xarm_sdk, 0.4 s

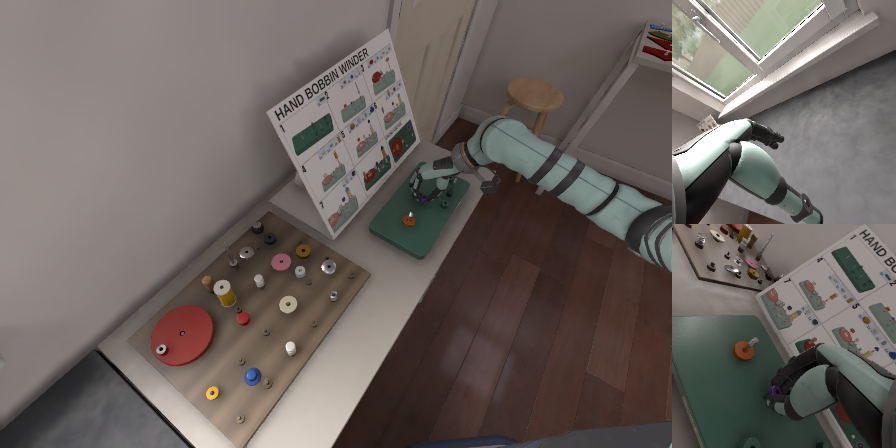R 145 -631 48, 0 0 -100, 94 -34 0, 10, tips 13 28 104, 20 50 105, 5 50 105. L 537 159 318, 0 0 -100, -100 0 0, 81, tips 13 10 103, 18 -89 104, 3 -90 105. Base. Camera 402 -136 612, -7 -60 -79, -100 8 3
right.set_servo_cartesian([144.7, -631.5, 48.0, 179.8, 0.2, 70.1])
right.set_gripper_position(103)
right.move_thumb(13.2, 27.5, 104.2)
right.move_index(19.8, 49.7, 105.5)
right.move_middle(5.4, 50.2, 105.4)
left.set_servo_cartesian([537.3, 158.9, 318.5, 179.8, 0.1, -90.0])
left.set_gripper_position(850)
left.move_thumb(12.8, 10.3, 103.3)
left.move_index(17.8, -89.0, 104.3)
left.move_middle(3.4, -89.5, 105.3)
base.move(0.0, 0.0, 0.0)

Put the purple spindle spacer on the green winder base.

right.set_servo_cartesian([145.3, -631.0, 41.3, 179.8, 0.2, 70.1])
right.set_gripper_position(0)
right.move_thumb(12.9, 32.6, 102.4)
right.move_index(20.1, 48.1, 104.5)
right.move_middle(5.2, 46.8, 103.5)
left.set_servo_cartesian([537.3, 158.5, 318.5, 179.8, 0.1, -90.0])
